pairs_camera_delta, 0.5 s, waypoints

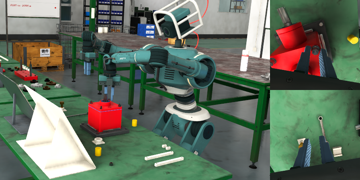R -276 -101 2156, -5 97 22, 56 21 -80, 20. L -137 42 1966, -5 97 23, 100 3 8, 20. Base. Camera 654, 6 -97 -23

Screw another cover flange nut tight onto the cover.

R: position x=+0 y=+0 z=+0 | L: position x=+0 y=+0 z=+0 rotation rx=-0.1 ry=+1.4 rz=+0.3 grip=-20 | base forward=+0 left=+0 turn_left=+0.0
